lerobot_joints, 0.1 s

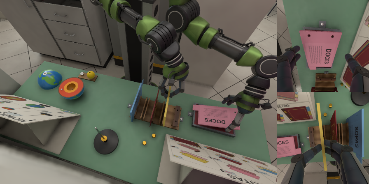R joints -67 31 58 15 -49 136, 348 385 159, 25 5 -97, 18 -98 -1, 1, tips 0 -9 144, 12 9 147, -12 9 146. L joints 73 10 78 41 -75 110, 290 643 84, 6 -7 -100, 99 15 4, 119, tips 0 69 146, 12 -67 147, -12 -68 146. Torso joints 835. Base. Camera 684 419 653, -49 -26 -83, -45 89 -1
{"right_j1.pos": -66.8, "right_j2.pos": 31.2, "right_j3.pos": 58.4, "right_j4.pos": 14.9, "right_j5.pos": -49.1, "right_j6.pos": 135.7, "right_grip.pos": 1, "right_thumb_x.pos": 0.0, "right_thumb_y.pos": -9.0, "right_thumb_z.pos": 144.5, "right_index_x.pos": 11.5, "right_index_y.pos": 8.9, "right_index_z.pos": 146.5, "right_middle_x.pos": -11.5, "right_middle_y.pos": 9.0, "right_middle_z.pos": 146.3, "left_j1.pos": 73.5, "left_j2.pos": 9.8, "left_j3.pos": 78.4, "left_j4.pos": 41.2, "left_j5.pos": -74.7, "left_j6.pos": 110.4, "left_grip.pos": 94, "left_thumb_x.pos": 0.0, "left_thumb_y.pos": 68.6, "left_thumb_z.pos": 145.7, "left_index_x.pos": 11.5, "left_index_y.pos": -67.2, "left_index_z.pos": 146.7, "left_middle_x.pos": -11.5, "left_middle_y.pos": -67.7, "left_middle_z.pos": 146.3, "t1.pos": 835.4, "forward.pos": 0.0, "left.pos": 0.0, "turn_left.pos": 0.0}

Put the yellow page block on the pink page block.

{"right_j1.pos": -63.3, "right_j2.pos": 29.4, "right_j3.pos": 70.8, "right_j4.pos": 22.8, "right_j5.pos": -60.4, "right_j6.pos": 131.9, "right_grip.pos": 0, "right_thumb_x.pos": 0.0, "right_thumb_y.pos": 12.0, "right_thumb_z.pos": 133.0, "right_index_x.pos": 11.5, "right_index_y.pos": -8.2, "right_index_z.pos": 138.3, "right_middle_x.pos": -11.5, "right_middle_y.pos": -8.2, "right_middle_z.pos": 138.2, "left_j1.pos": 73.8, "left_j2.pos": 8.0, "left_j3.pos": 84.5, "left_j4.pos": 48.8, "left_j5.pos": -83.8, "left_j6.pos": 110.5, "left_grip.pos": 95, "left_thumb_x.pos": 0.0, "left_thumb_y.pos": 69.4, "left_thumb_z.pos": 145.7, "left_index_x.pos": 11.5, "left_index_y.pos": -68.6, "left_index_z.pos": 146.7, "left_middle_x.pos": -11.5, "left_middle_y.pos": -67.3, "left_middle_z.pos": 146.4, "t1.pos": 835.3, "forward.pos": 0.0, "left.pos": -0.1, "turn_left.pos": 0.0}
